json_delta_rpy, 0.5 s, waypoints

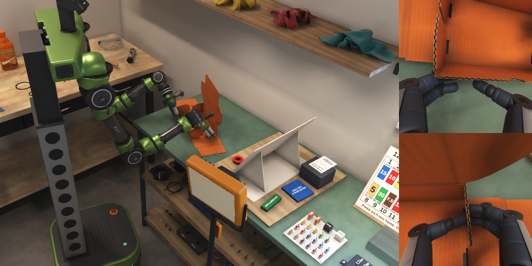R 672 -106 19, 61 -1 -79, -2 -100 0, 0, tips 0 -3 123, 12 10 130, -12 10 131. L 547 81 42, 34 -10 -94, -8 -99 8, 23, tips 0 20 129, 12 -20 130, -12 -19 131. Base. Camera -150 -1681 1315, 35 73 -59, 92 -40 5

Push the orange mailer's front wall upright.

{"right": {"position": {"x": 2.1, "y": 0.5, "z": -12.8}, "rotation": {"roll": -0.5, "pitch": -8.5, "yaw": 0.7}, "thumb": {"thumb_x": 0.0, "thumb_y": 9.1, "thumb_z": -3.7}, "index": {"index_x": 0.0, "index_y": -15.1, "index_z": -7.4}, "middle": {"middle_x": 0.0, "middle_y": -13.1, "middle_z": -8.3}}, "left": {"position": {"x": 7.7, "y": -0.9, "z": 0.6}, "rotation": {"roll": 0.0, "pitch": 0.0, "yaw": -0.2}, "grip": 0.17, "thumb": {"thumb_x": 0.0, "thumb_y": 0.6, "thumb_z": 0.0}, "index": {"index_x": 0.0, "index_y": 2.1, "index_z": -0.5}, "middle": {"middle_x": 0.0, "middle_y": 0.3, "middle_z": -0.4}}, "base": {"forward": -0.2, "left": -0.1, "turn_left": 0.0}}
